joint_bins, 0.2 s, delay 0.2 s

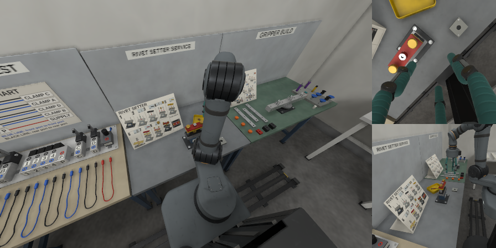R joints 15 21 -1 117 -21 75 129, 419 -193 291, 1 0 -100, -12 -99 0, 70. Torso joints 792. Camera 12 138 823, 60 -26 -75, -40 -92 0

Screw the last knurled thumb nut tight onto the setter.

done
